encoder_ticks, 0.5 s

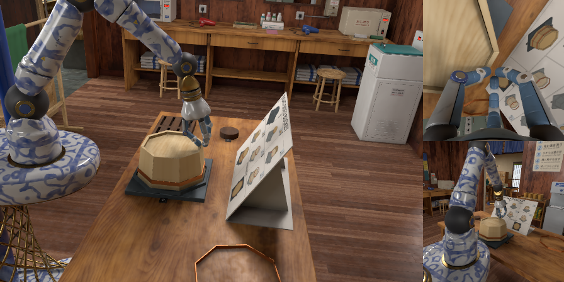R joints -14 25 -8 107 -2 35 20, 559 48 147, 25 -4 -97, 95 -20 25, 9, tips 0 -14 146, 10 6 145, -9 7 146. Torso joints 506. Base. Camera 495 -996 684, 8 89 -45, 100 -6 5
1892,2332,1962,3262,2028,2441,2278,9,0,-14,146,10,6,145,-9,7,146,506,0,0,2048

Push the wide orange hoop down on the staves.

1965,2295,2014,3295,2050,2419,2127,42,0,-29,146,26,15,146,-26,15,147,506,0,0,2048
